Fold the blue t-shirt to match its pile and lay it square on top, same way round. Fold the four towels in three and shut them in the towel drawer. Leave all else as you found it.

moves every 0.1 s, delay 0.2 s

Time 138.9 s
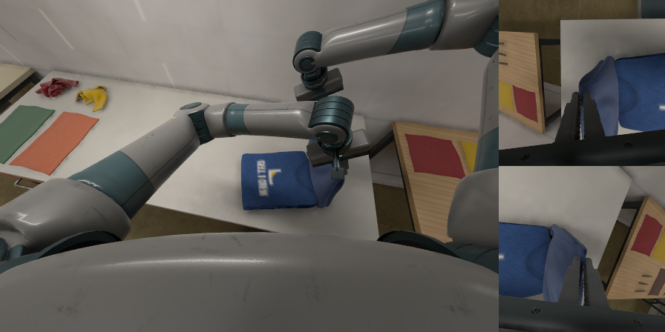C562 R568623363549587502587451504008e608531332 L571623309548587502413549496006e463593330 E500562

R466512497500500501500 L466512497
R467513497 L467513497
R468513498e470511512 L467514498
R468515498e468512512 L468515498
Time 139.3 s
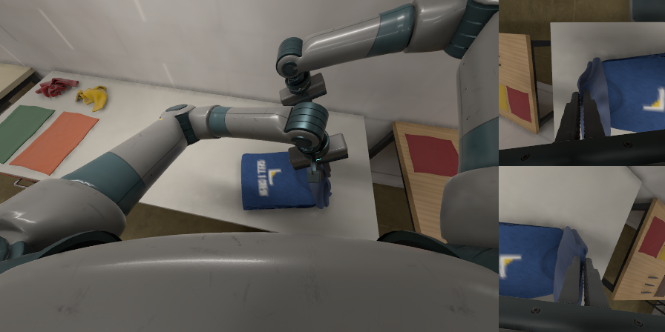C562 R557626363547588502588453505008e600534337 L560626308548588503412548496006e452596330 E500562

R468515498 L468516498499500501500
R468516498 L469516497
R469517497 L469517497
R470518498 L470518498
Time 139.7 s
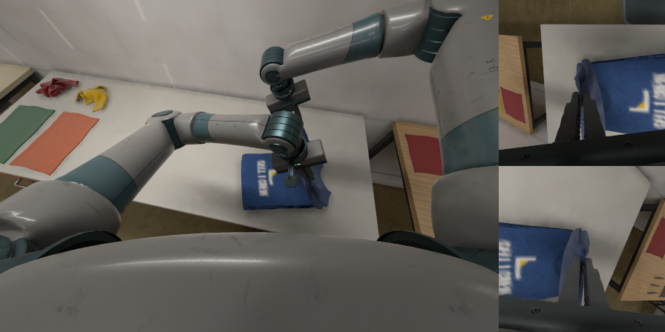C562 R547632362547588502588453504008e590538340 L549632308548588502412548496006e441600328 E500562

R470519498 L470519498
R471519498 L471520498
R471520498 L472520498e464508489
R472521498 L472521498e465507489
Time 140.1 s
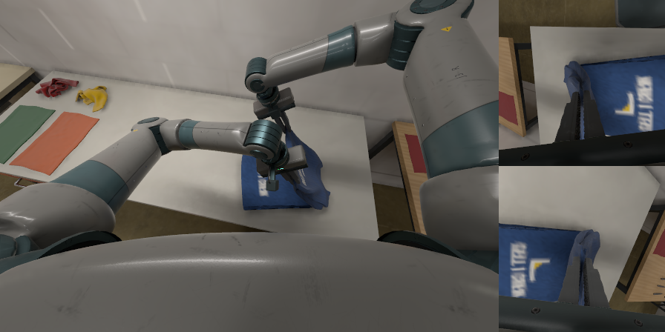C562 R537638362547588502588453505008e580544343 L539638307547588502412547496006e430604325 E500562

R473522498 L473522498e465507487
R475523498 L474523497e466508485
R475523498 L475523498e467508484
R476524498 L475525498e468508483
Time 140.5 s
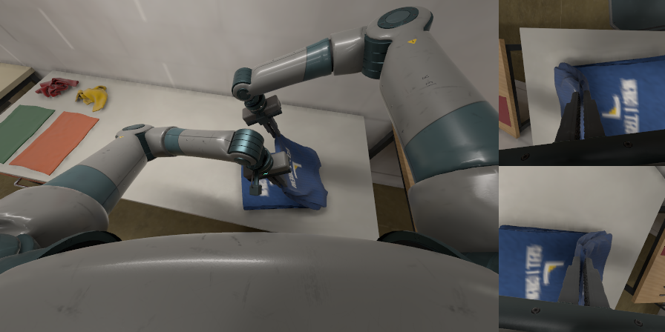C562 R527645361547588502588453504008e571550344 L530645307547588502412547496006e418607321 E500562

R476524498 L476525498e468507483
R476524498501500500500 L476525498e469506482
R477524498 L477525498e469505481
R478525498501500499500 L478525498501499499500e469505480
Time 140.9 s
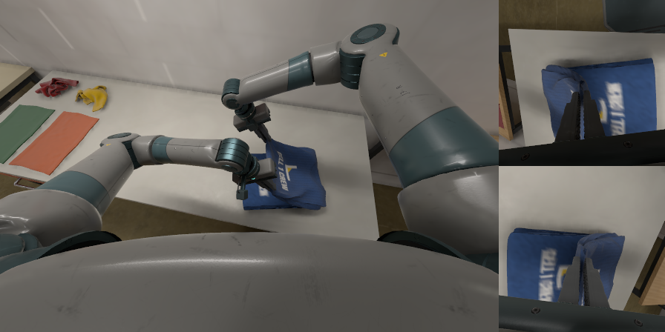C562 R519654361547588502588453504008e562557344 L522654306547588502412547496006e408610315 E500562

R479524499 L479525498501499498500e470505479
R481524498500500499500 L481524498e472504480
R483522498500500499500 L482523498500500498500e475503481
R485522498 L485521499
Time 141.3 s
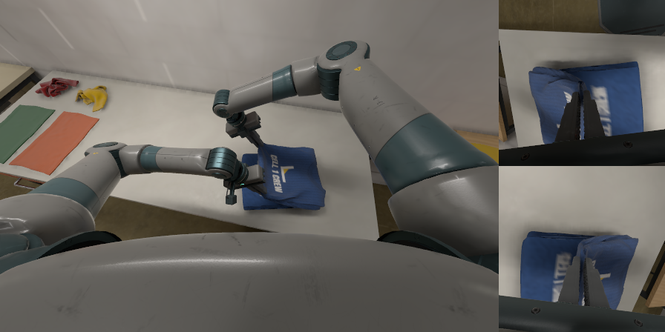C562 R512663360548588502588452504008e553564343 L514663306548588503412548496006e398612308 E500562

R486520499501499499500 L486521499
R487519499501499498500 L488519499500500499500
R488517499 L489518499500500498500
R490516498 L490516498
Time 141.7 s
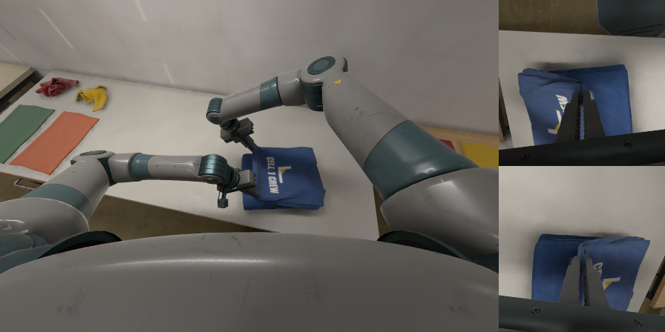C562 R506670360549587502587451504008e545570341 L509670306549587502413550496006e391613302 E500562

R491514499501500499500 L490514498500500498500
R493513498500500499500 L492513499
R494512499500500499500 L493512499
R495510499500500499500e485508494 L495510499500500499500
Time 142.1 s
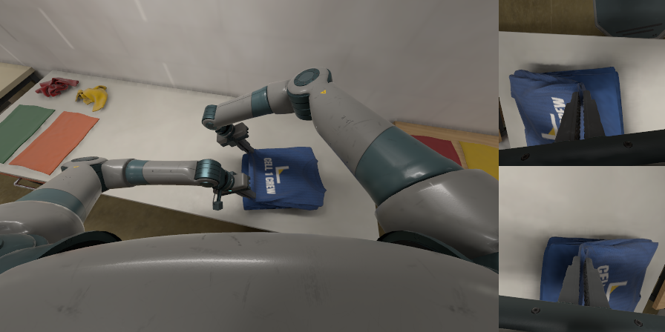C562 R502676360551586502586449504008e539576338 L505676306551586502414551496006e386614297 E500562

R496509499 L496509499
R497506499 L497507499500499499500
R497505499 L498506499
R498503499 L499504498
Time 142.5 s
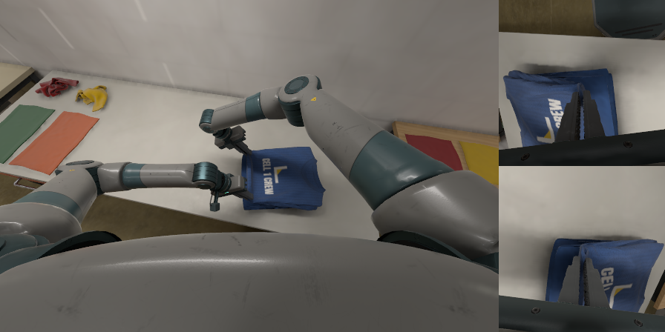C562 R500680360553585502585447504008e534579336 L503680306552585502415552496006e384614295 E500562

R499502499 L499502498
hold
hold
hold
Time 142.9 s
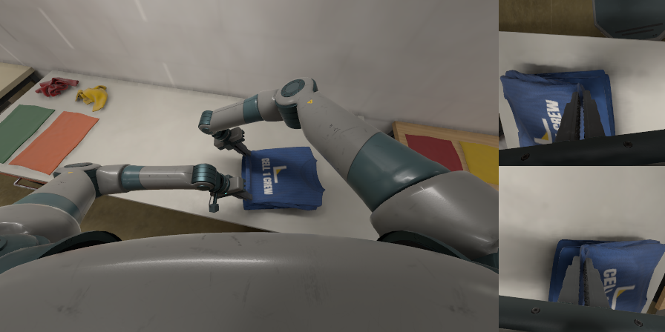C562 R499682360553585502585447504008e533580335 L502682306553585503415553495006e383615293 E500562

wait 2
R502499498 L502500499
R503499498 L503500499
hold
R503499499500500499500
L502499499
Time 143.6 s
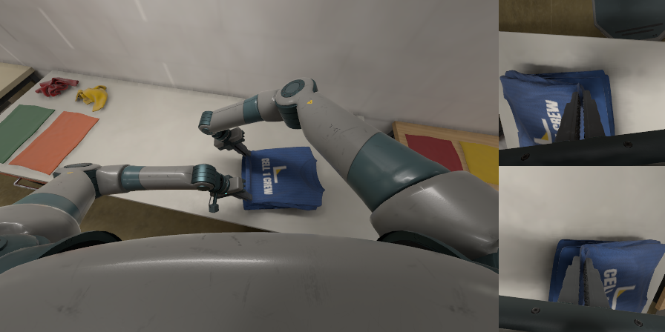C562 R499682360553585502585447504008e533580335 L502682306553585503415553495006e383615293 E500562

hold
hold
R500500499 L500500499
R498501499 L498500499
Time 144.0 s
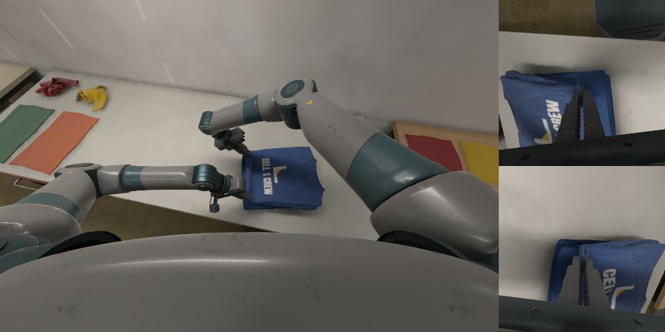C562 R500682360553585502584447504008e533580335 L502682306553585503415553495006e383615293 E500562

R496502498 L496502499500501499500
R494503498501500501500 L494503499
R493503499 L492503499
R492503499 L492503499501500500500
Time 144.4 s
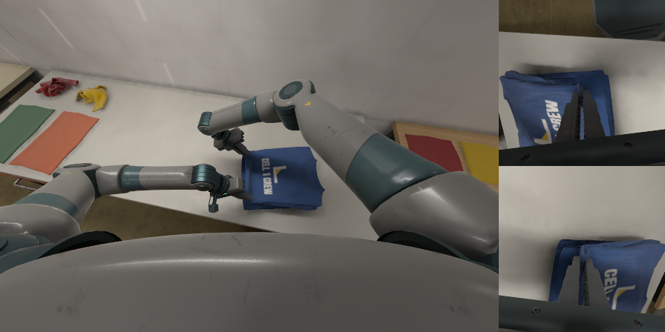C562 R499682360553584502584446504008e531581335 L501682306553585502416553496006e383615293 E500562

R493502499 L493503499
R495502499 L495502499
Re497506497
L499501499
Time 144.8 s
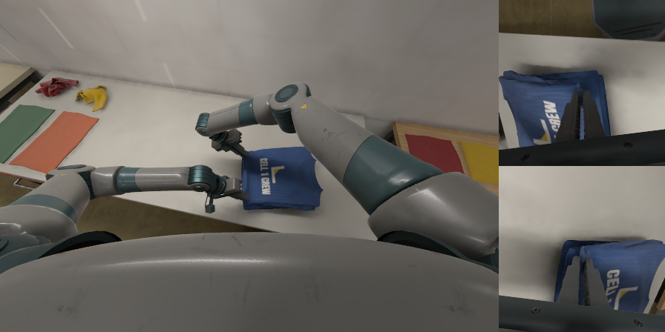C562 R496684360553585503585447504009e529582333 L499684306554584503416554497007e380614291 E500562

hold
hold
hold
R500500499500500501517 L500501499500500501519
hold
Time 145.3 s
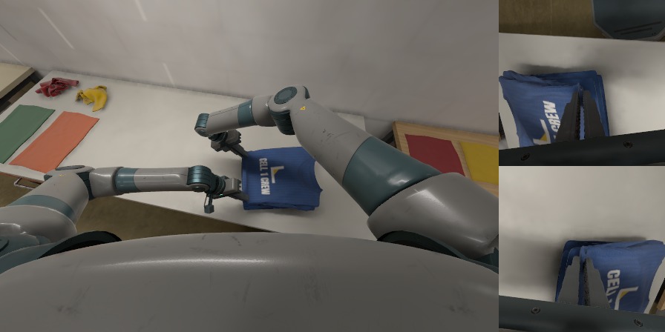C562 R496684360553585503584447504009e528583333 L498684306554584503416554497007e379614291 E500562

hold
hold
hold
hold
